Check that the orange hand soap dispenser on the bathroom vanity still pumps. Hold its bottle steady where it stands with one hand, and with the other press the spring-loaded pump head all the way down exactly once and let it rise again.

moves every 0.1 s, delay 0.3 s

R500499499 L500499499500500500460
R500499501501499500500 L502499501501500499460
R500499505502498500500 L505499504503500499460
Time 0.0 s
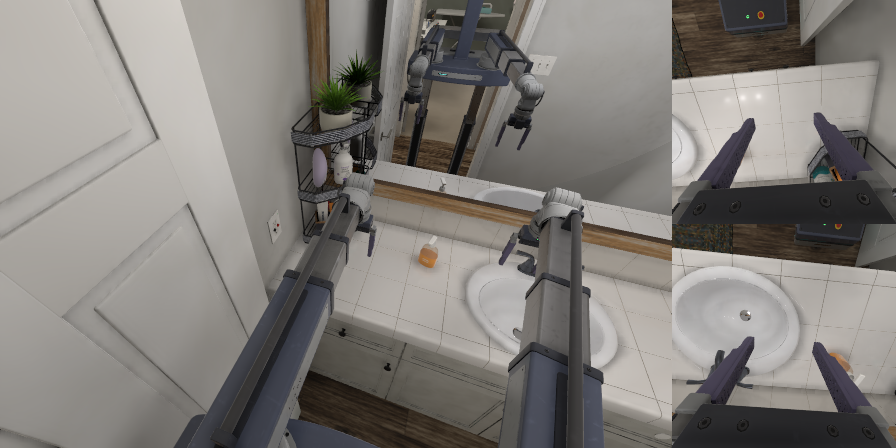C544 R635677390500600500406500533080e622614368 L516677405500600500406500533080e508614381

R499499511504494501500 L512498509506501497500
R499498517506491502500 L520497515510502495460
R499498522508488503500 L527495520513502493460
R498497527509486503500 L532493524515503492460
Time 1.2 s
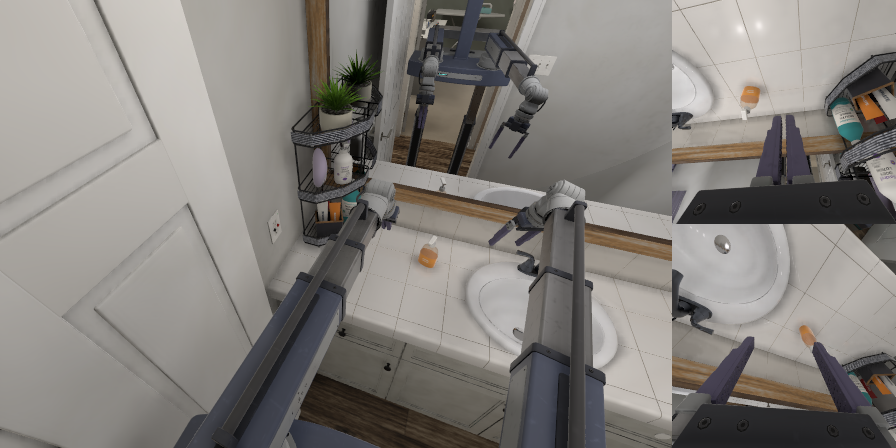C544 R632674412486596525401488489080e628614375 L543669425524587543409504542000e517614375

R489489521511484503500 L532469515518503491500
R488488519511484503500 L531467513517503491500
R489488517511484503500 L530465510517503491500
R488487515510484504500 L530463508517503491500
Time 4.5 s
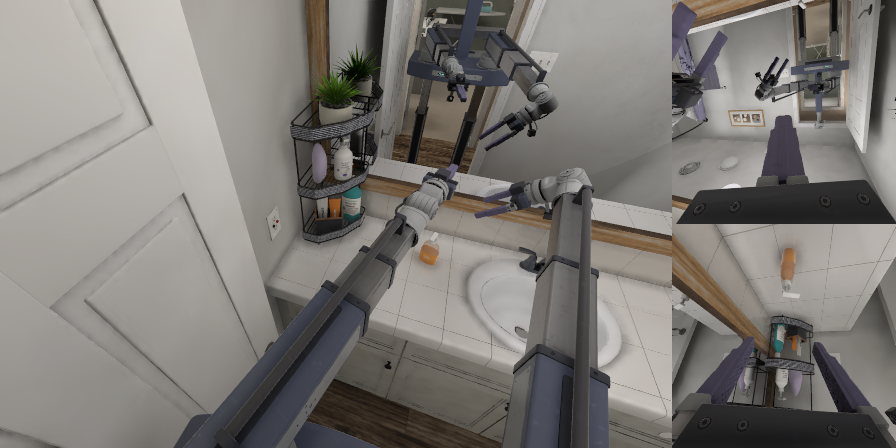C544 R616659435442571541442500418080e639614388 L586621436556510582417500556000e536614364

R499527499e498523501 L499527499e499523501
R499526499e499523501 L499526500e500523501
R500525499e500523500 L499524499e499523501
R500526499e500523501 L499525499e500523500
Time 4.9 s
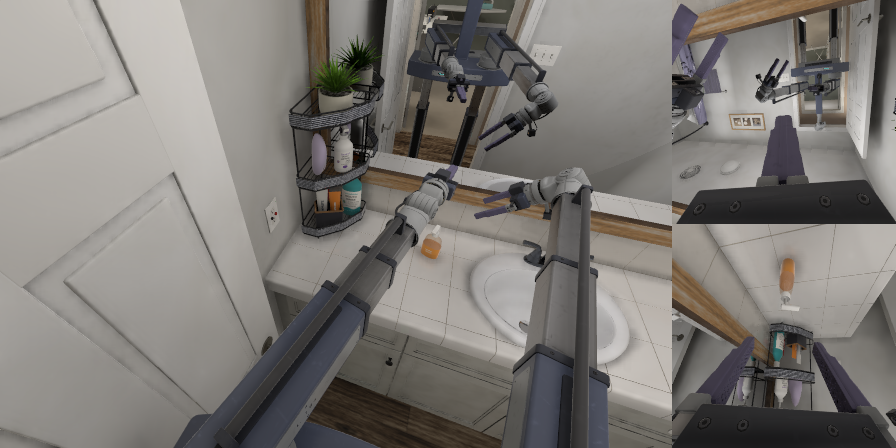C544 R616660435443572540442500418080e639614388 L586622436556512582417500557000e536614364

R499525499e499523501 L499525499e500523500
R499525499e499523501 L499525499e500523501
R499525500e500523501 L499524499e500523501
R499526500e500523501 L500524499e500523501
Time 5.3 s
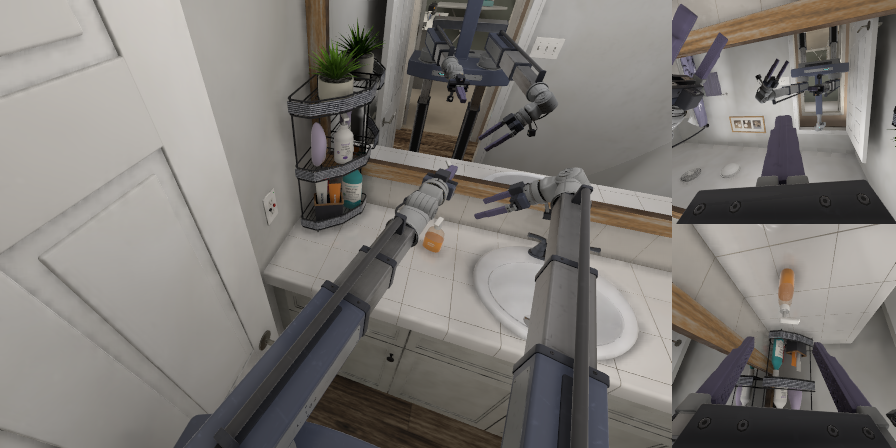C544 R616660435443572540442500418080e639613388 L585622436556512582417500556000e536613364

R499526499e499523501 L500525500e500523501
R499526499e500523500 L499525500e500523501
R500526499e500523501 L499525499e499523500
R500525500e500523501 L499525499e499523500
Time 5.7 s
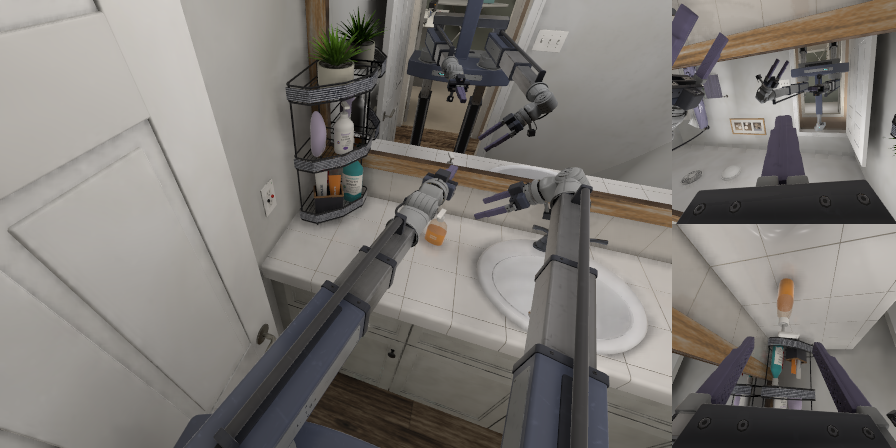C544 R616660435443572540442500418080e638614388 L586622436556512582417500556000e536614364

R500525500e500523501 L499525499e500523500
R499525499e500523500 L499524499e499523500
R499525499e500523500 L499524499e500523500
R499526499e499523500 L499525499e500523501
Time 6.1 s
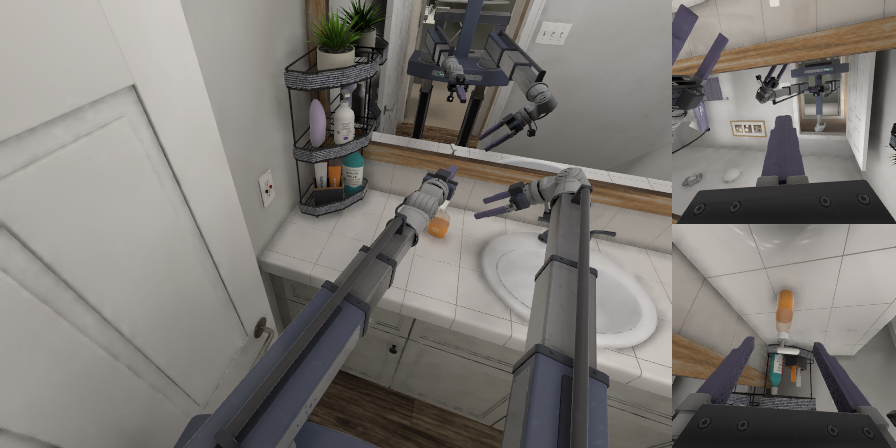C544 R616660435443572540442500418080e638613388 L586622436556512582417500556000e536613364

R500525500e500523500 L500524499e500523501
R499524500e500523500 L500524500e500523501
R499524499e500523500 L499524500e500523501
R499525499e500523500 L499524499e499523500
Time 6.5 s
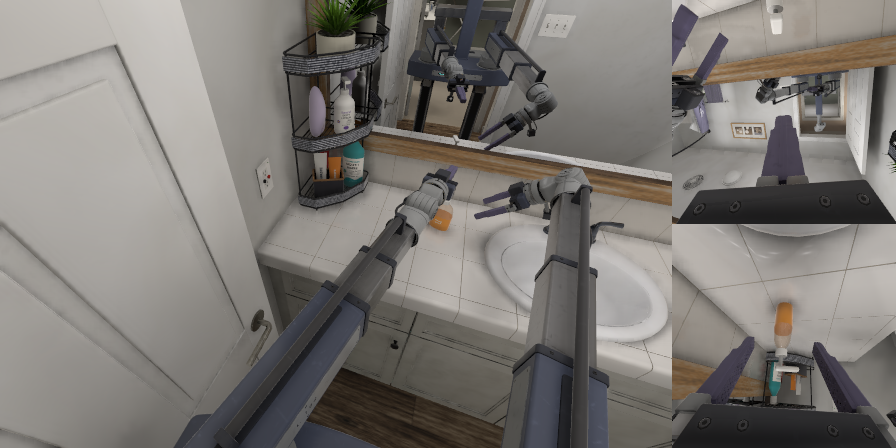C544 R616660435443572540442500418080e638614388 L586622436556512582417500556000e536614364

R500526499e500523501 L499525499e499523500
R500525499e500523501 L500524499e500523500
R499524499e500523500 L499524500e500523501
R499521500e501523500 L499521499e499523500
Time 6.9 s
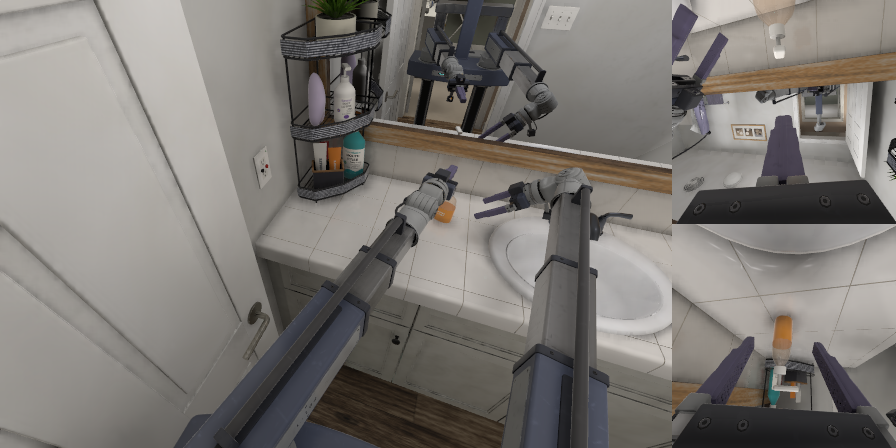C544 R616660435443572540442500418080e639614388 L586622436556512582417500556000e536614364

R500518500e502522499 L499517499e499522500
R500513499e502516499 L500512499e499516500
R499507499e500509499 L500507499e500509501
R499502499 L499502499
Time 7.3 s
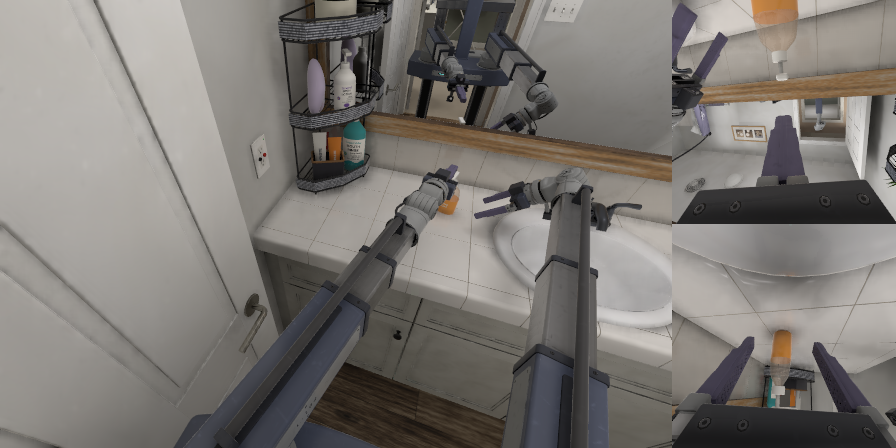C544 R616659435442571541442500418080e639614388 L585621436556510582417500556000e536614364

hold
L499499500
hold
hold
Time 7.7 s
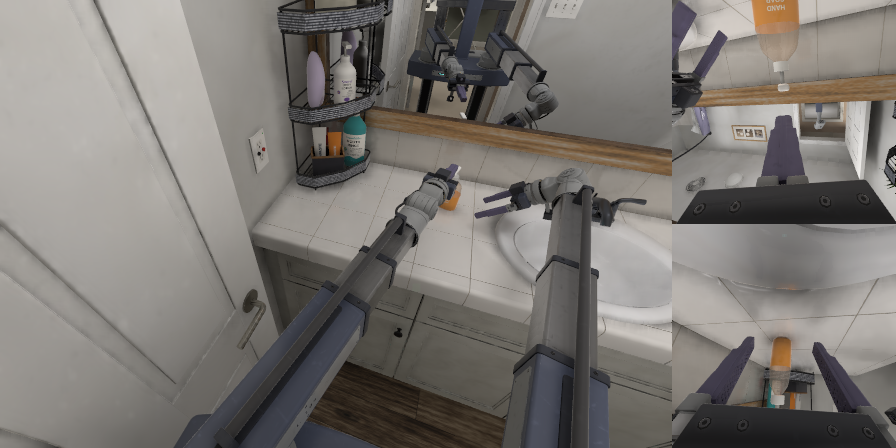C544 R616659435442571541442500418080e639614388 L586621436556510582417500556000e536614364

hold
R495499502
R490499506
R481499512
R474499516500501500500
R476499514
R484499509
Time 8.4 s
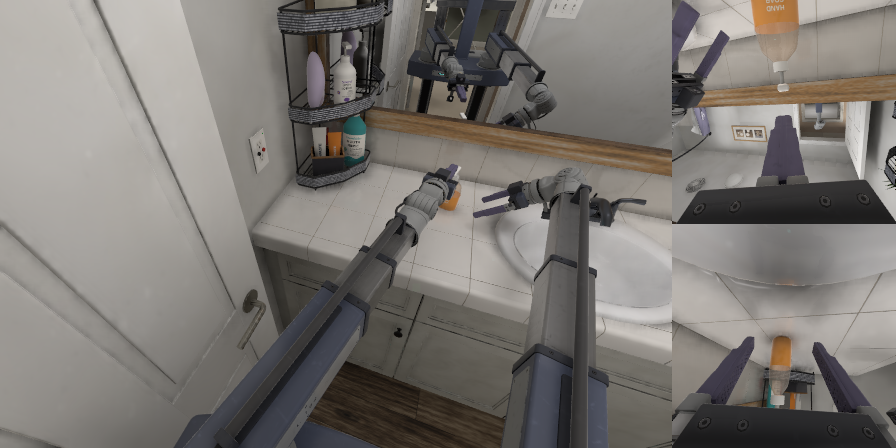C544 R614659436442571541442500419080e636614390 L586621436556510582417500556000e536614364

R493498504
hold
hold
R495499503500501500500 L501499502
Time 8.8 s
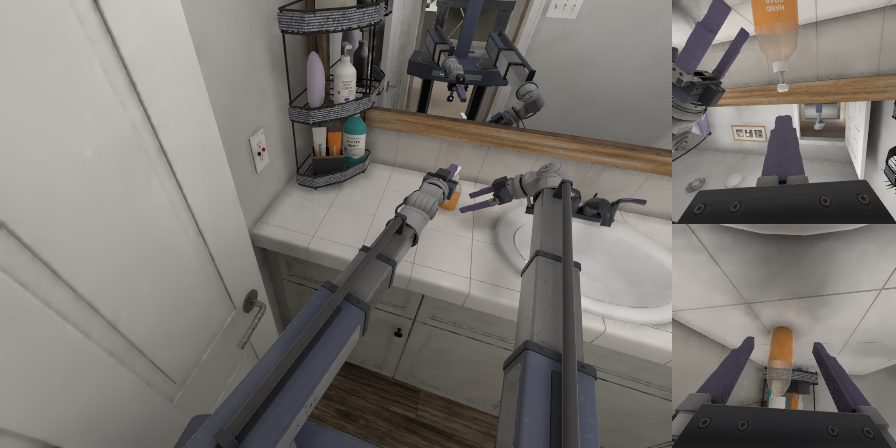C544 R606659441443571541441500419080e630614393 L586621436556510582417500556000e536614364

R489499508 L504499506
R479499514 L508500512499500500500
R473499519501500500492 L512502517
R474499518 L514504520498500501500
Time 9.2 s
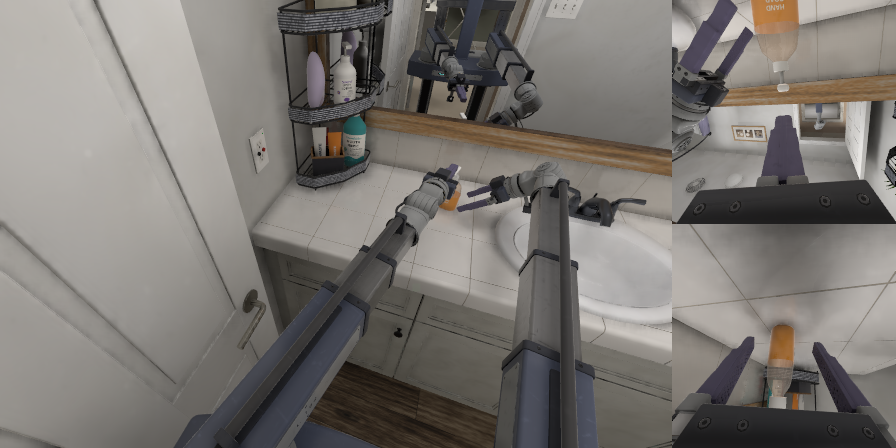C544 R603659443443571542441500420080e628614395 L586621438556510582417500556000e537614366

R479498515500500500483 L514506520498500502500
R487498510 L512506518497500502500
R491498506500500500468 L510506515497500502500
L506505510498500502500
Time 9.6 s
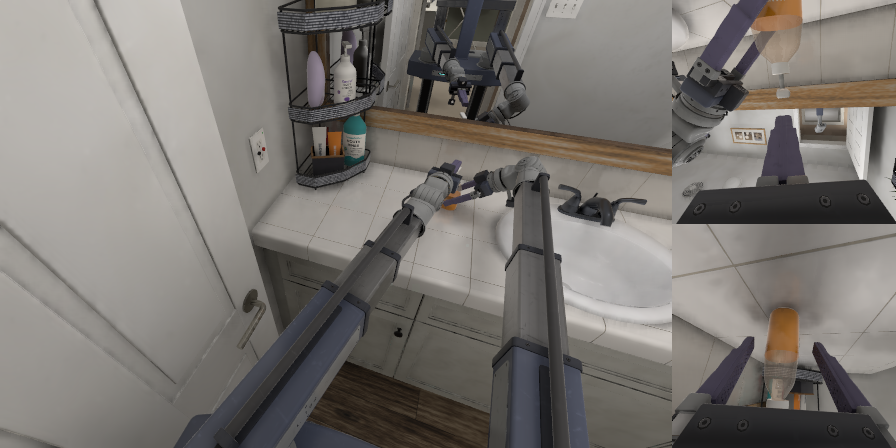C544 R595659449443571542441500419076e621614400 L591622444556513582417500556000e541614371

L504503506499500501500
R499498499 L501501502499500501500
L500500500
hold
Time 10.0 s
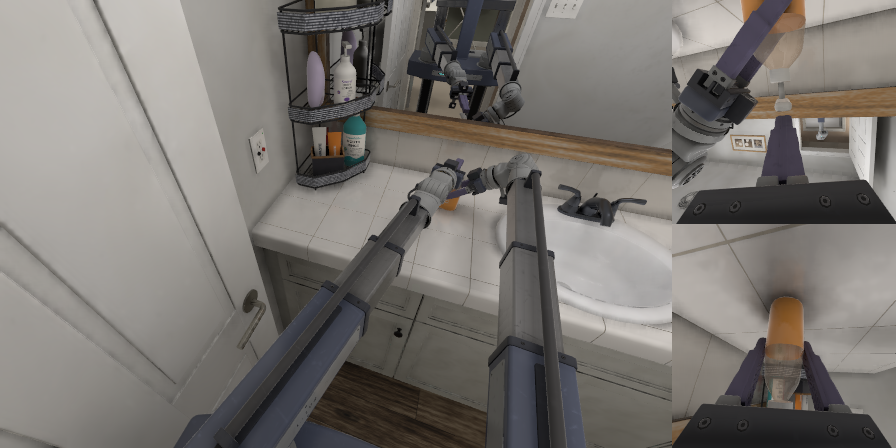C544 R592659452443571542441500420045e617614402 L595625450556517581417500556000e546614378

R499498499500500500494
hold
hold
hold
R500498499
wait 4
R500498499
hold
hold
L499500498499500500500
L499502498498500501500
L499505498497500502500
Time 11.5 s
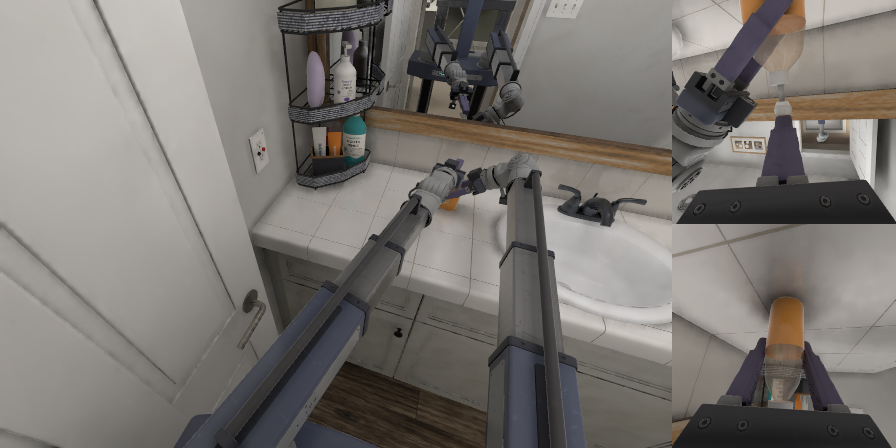C544 R592659452443571542441500420044e617614402 L595626451555518581417500556000e546614379

L500507499497500502500
L500508499496500503500
L500509500496500503500
L499508499496500503500
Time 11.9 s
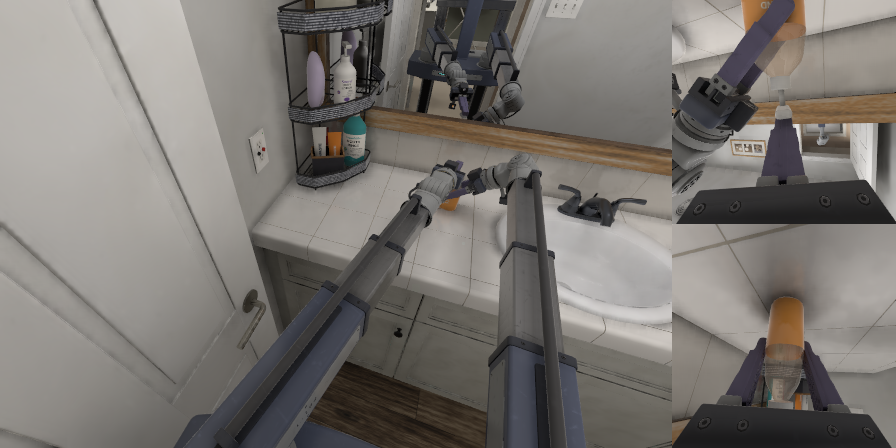C544 R592659452443571542441500420044e617614402 L595628450555522581417500556000e546614379

L499507499497500502500
L499505499497500502500
L499504500
hold
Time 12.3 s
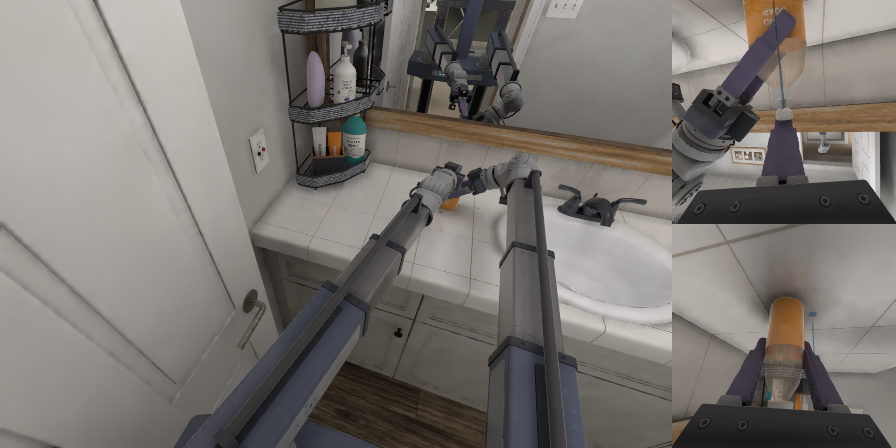C544 R592659452443571542441500420044e617614403 L595631451554526580417500556000e547614380

L499503499
hold
hold
hold
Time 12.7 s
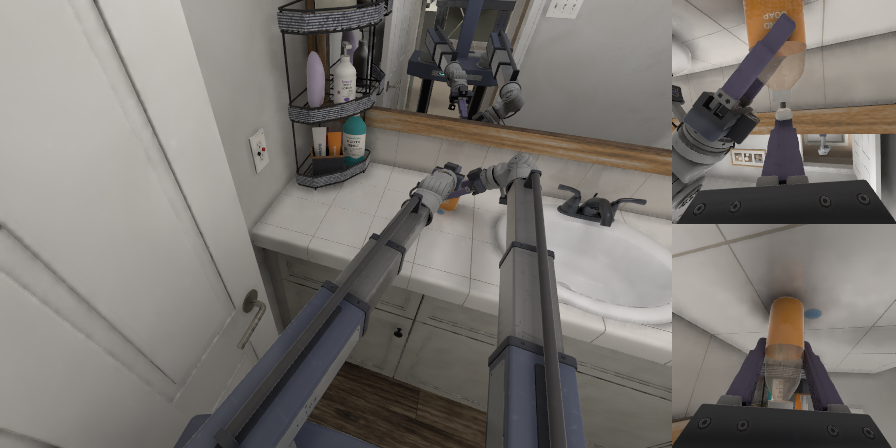C544 R592659452443571542441500420044e617614403 L595632451554527579417500556000e547614380

hold
hold
L499498500500500500500
L499493499502500499500
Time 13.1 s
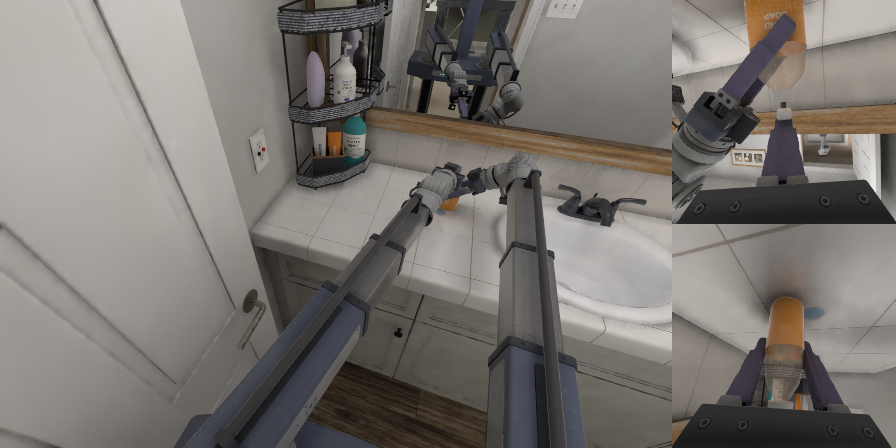C544 R591659452443571542441500420044e617614403 L595632451554527579417500556000e547614380

L499489499504500497500
L499486499505500496500
L498485498505500496500
R500498498500500500536 L497485496505500497500
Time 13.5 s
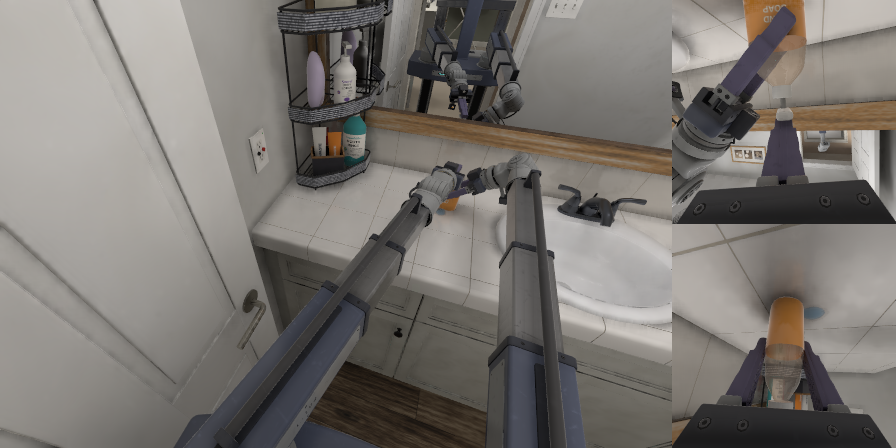C544 R591659452443571542441500420044e617614403 L595629450555523580417500556000e547614379

L494486491505500497500
R500498499 L491488487504500497500
L487490481503500498500
L484492477502500498500
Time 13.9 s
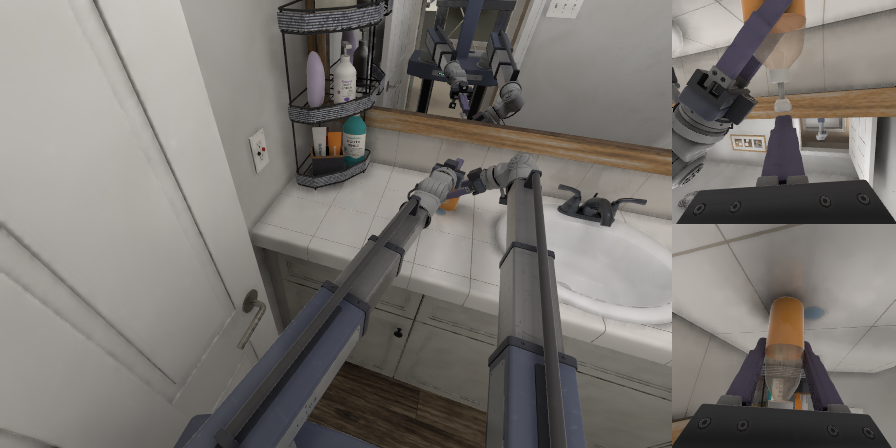C544 R591659452443571542441500420044e617614402 L595625450556516582417500556000e546614378

L482495474502500499500
L481496473
L481498473
R500499499 L483498475
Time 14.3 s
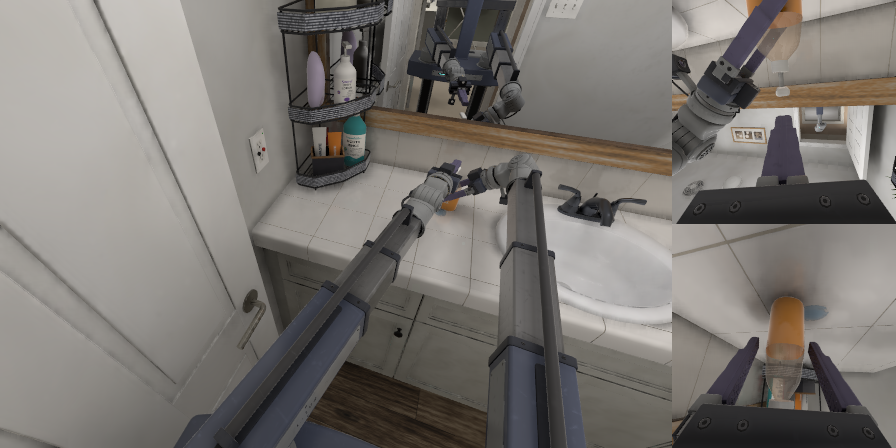C544 R592659452443570542441500420072e618614403 L589621442556511582417500556000e541614371

R503499497 L486499480
R507499494 L489499485
R515499488 L493499490
R521498483 L495499493
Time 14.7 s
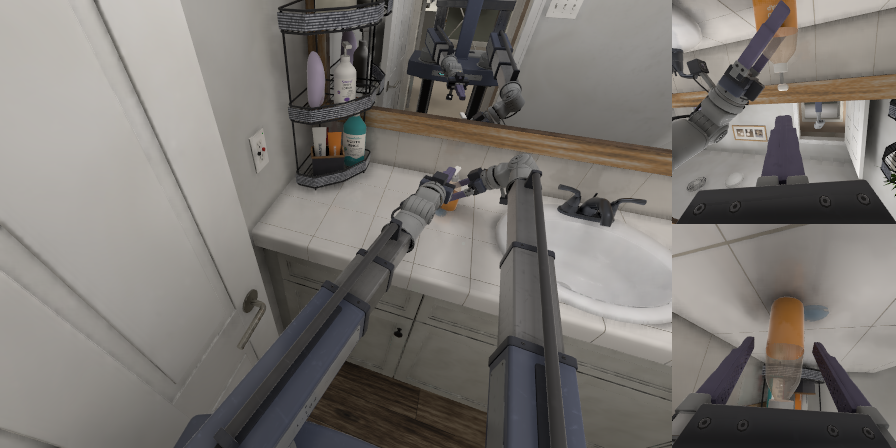C544 R592659452443571542441500420080e618614402 L582621431556510582417500556000e532614359

R528498478
R533499474
R532499474
R528499478
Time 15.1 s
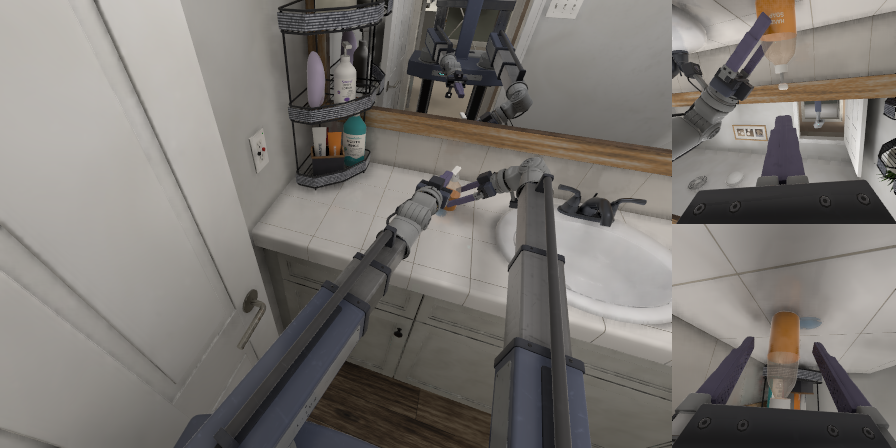C544 R599659447443570542441500420080e622614399 L580621428556510582417500556000e530614356

R520499484
R512499491
R505499496
R501499498
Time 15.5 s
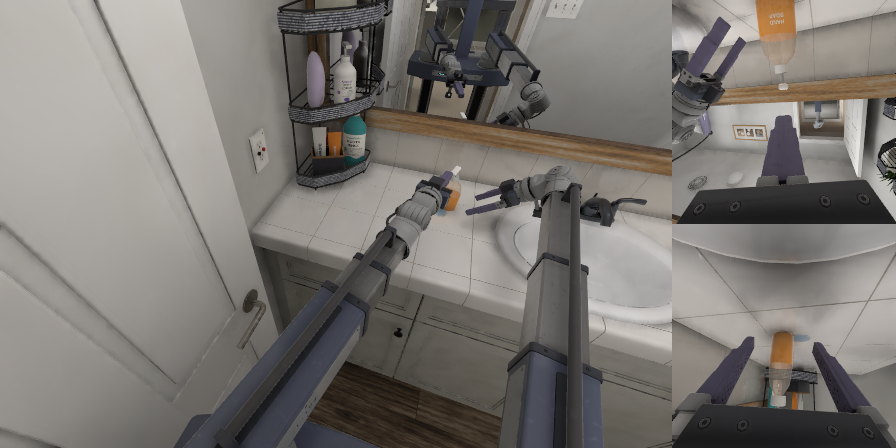C544 R612659437443571542441500420080e634614390 L579621428556511582417500556000e530614356

hold
hold
hold
hold
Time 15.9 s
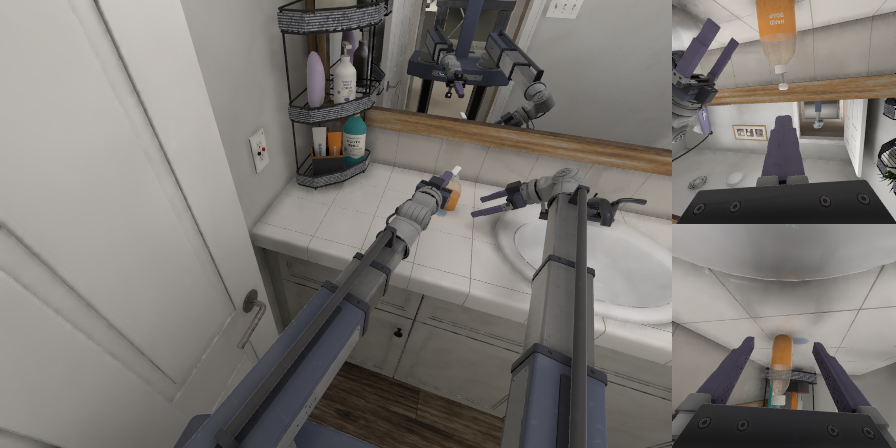C544 R614659435443571542441500420080e637614388 L580621428556511582417500556000e530614356

hold
hold
R498498500
hold
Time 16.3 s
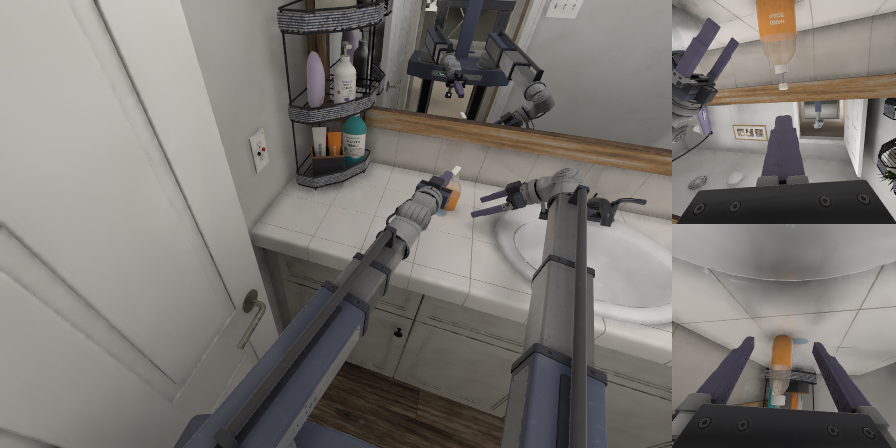C544 R614659435443571542441500420080e637614388 L580621428556511582417500556000e530614356

R499499500
hold
hold
hold
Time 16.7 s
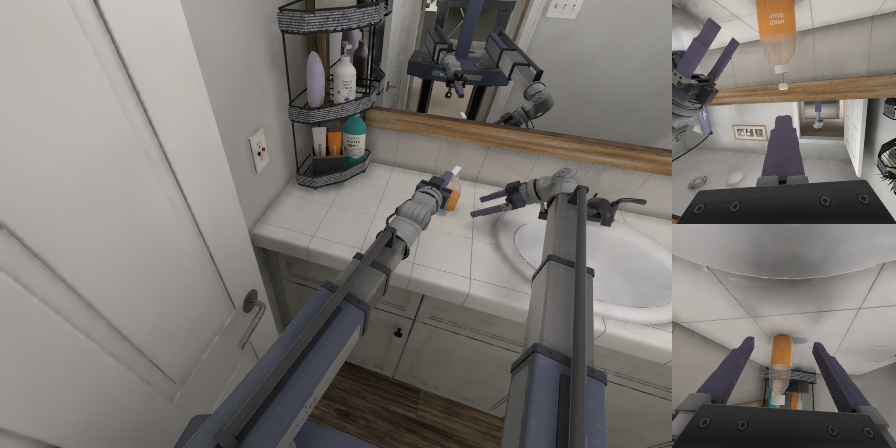C544 R613659436443570542441500420080e636614388 L579621428556511582417500556000e530614356

hold
hold
hold
hold
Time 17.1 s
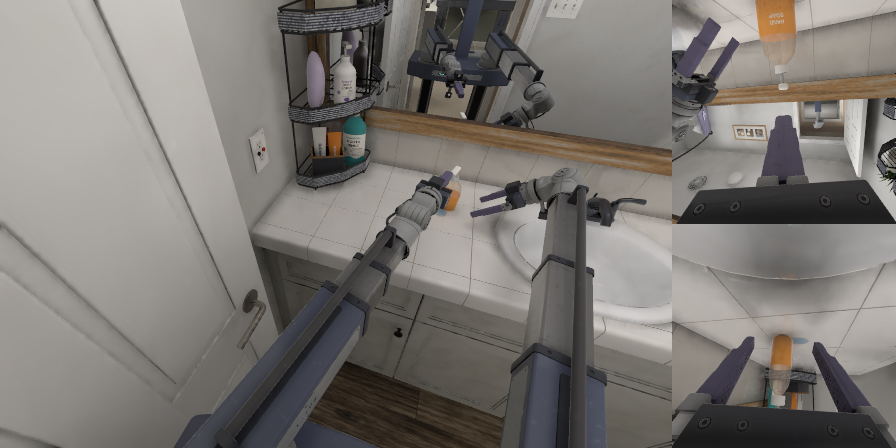C544 R613659436443571542441500420080e636614388 L579621428556511582417500556000e530614356

hold
hold
hold
hold
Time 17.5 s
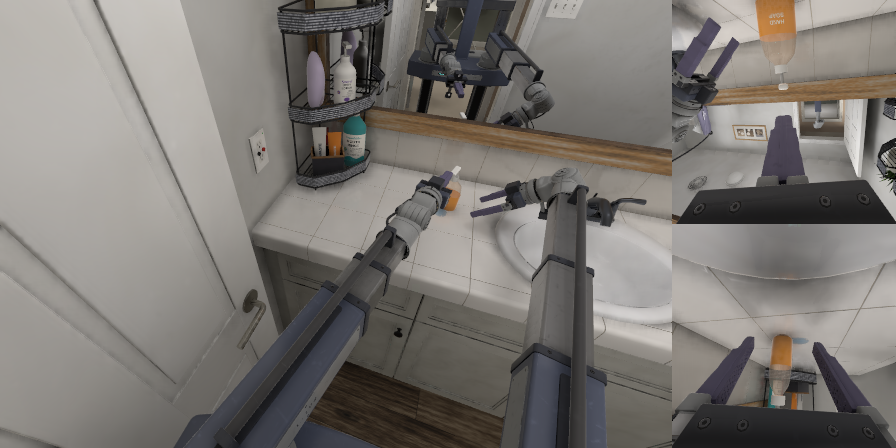C544 R613659436443571542441500420080e636614388 L579621428556511582417500556000e530614356

hold
hold
hold
hold
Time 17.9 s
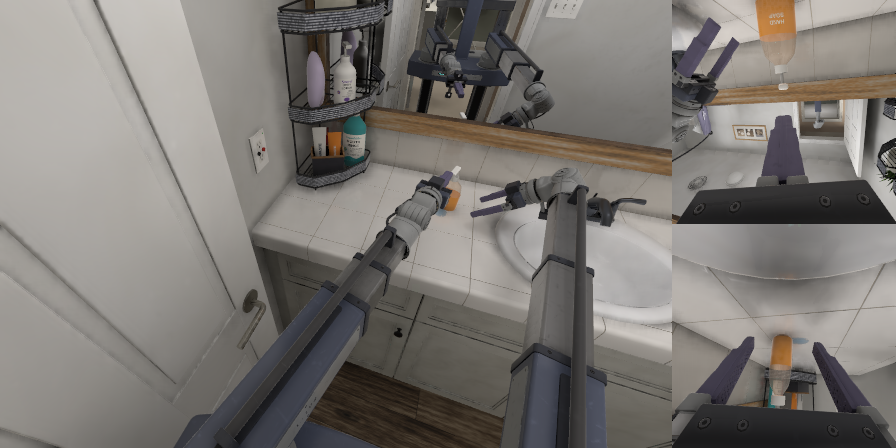C544 R613659436443571542441500420080e636614388 L579621428556511582417500556000e530614356

hold
hold
hold
hold
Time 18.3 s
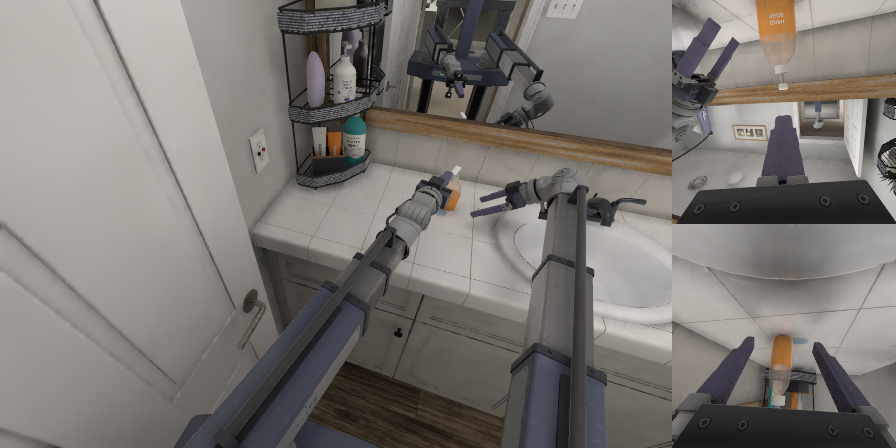C544 R613659436443571542441500420080e636614388 L579621428556511582417500556000e530614356

done
